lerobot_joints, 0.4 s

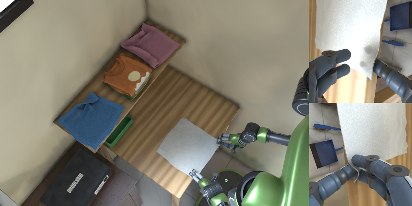R joints -11 -38 108 11 -59 -5, 306 -142 815, 74 26 -62, 64 0 77, 0, tips 0 -11 142, 12 -3 144, -12 -2 144. L joints -31 -35 107 6 -59 18, 312 96 816, 74 -25 -62, -64 -1 -77, 27, tips 0 22 145, 12 -21 147, -12 -21 147. Torso joints 738. Base. Camera 204 497 2493, 29 -34 -90, -81 -58 -4
{"right_j1.pos": -11.0, "right_j2.pos": -37.9, "right_j3.pos": 107.9, "right_j4.pos": 10.9, "right_j5.pos": -59.4, "right_j6.pos": -4.5, "right_grip.pos": 0, "right_thumb_x.pos": 0.0, "right_thumb_y.pos": -10.9, "right_thumb_z.pos": 141.6, "right_index_x.pos": 11.5, "right_index_y.pos": -3.0, "right_index_z.pos": 143.6, "right_middle_x.pos": -11.5, "right_middle_y.pos": -1.7, "right_middle_z.pos": 144.3, "left_j1.pos": -31.2, "left_j2.pos": -34.8, "left_j3.pos": 106.9, "left_j4.pos": 6.0, "left_j5.pos": -58.5, "left_j6.pos": 18.4, "left_grip.pos": 21, "left_thumb_x.pos": 0.0, "left_thumb_y.pos": 22.3, "left_thumb_z.pos": 145.3, "left_index_x.pos": 11.5, "left_index_y.pos": -21.4, "left_index_z.pos": 146.8, "left_middle_x.pos": -11.5, "left_middle_y.pos": -21.3, "left_middle_z.pos": 146.8, "t1.pos": 737.6, "forward.pos": 0.0, "left.pos": 0.0, "turn_left.pos": 0.0}

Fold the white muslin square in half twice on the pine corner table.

{"right_j1.pos": -10.9, "right_j2.pos": -37.8, "right_j3.pos": 107.6, "right_j4.pos": 11.0, "right_j5.pos": -59.5, "right_j6.pos": -4.7, "right_grip.pos": 0, "right_thumb_x.pos": 0.0, "right_thumb_y.pos": 11.4, "right_thumb_z.pos": 129.5, "right_index_x.pos": 11.5, "right_index_y.pos": -21.0, "right_index_z.pos": 132.6, "right_middle_x.pos": -11.5, "right_middle_y.pos": -21.5, "right_middle_z.pos": 132.7, "left_j1.pos": -31.2, "left_j2.pos": -35.4, "left_j3.pos": 108.7, "left_j4.pos": 5.9, "left_j5.pos": -59.8, "left_j6.pos": 18.5, "left_grip.pos": 21, "left_thumb_x.pos": 0.0, "left_thumb_y.pos": 22.4, "left_thumb_z.pos": 144.9, "left_index_x.pos": 11.5, "left_index_y.pos": -21.3, "left_index_z.pos": 146.9, "left_middle_x.pos": -11.5, "left_middle_y.pos": -22.0, "left_middle_z.pos": 146.6, "t1.pos": 737.5, "forward.pos": 0.0, "left.pos": 0.0, "turn_left.pos": 0.0}
